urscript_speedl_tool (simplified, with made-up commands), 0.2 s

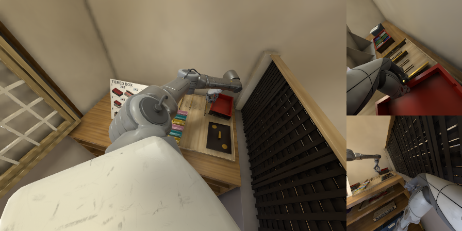R 150 638 -192, -37 52 77, 85 -14 50, 104, tips 9 -10 133, 25 112 135, 6 113 135, -11 113 131. L 310 608 688, 22 97 -8, 92 -23 -33, 2, tips 17 -43 134, 28 -60 134, 7 -62 134, -11 -43 71. Base. Head 64 48. Camera 694, 0 75 66, 100 0 0

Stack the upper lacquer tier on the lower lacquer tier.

right: speedl(in_tool([-0.001, 0.002, -0.001, 0.00, 0.00, 0.00]), a=5)
right: rq_move(0)
right: set_thumb([0.000, 0.000, 0.000])
right: set_index([0.000, 0.000, 0.000])
right: set_middle([0.000, 0.000, 0.000])
right: set_ring([0.000, 0.000, 0.000])
left: speedl(in_tool([0.000, -0.020, -0.058, -0.02, -0.08, 0.16]), a=5)
left: rq_move(255)
left: set_thumb([0.000, 0.000, 0.000])
left: set_index([0.000, 0.000, 0.000])
left: set_middle([0.000, 0.000, 0.000])
left: set_ring([0.000, 0.000, 0.000])
set_base([0.000, 0.000, 0.00])
set_head([0.00, 0.00])
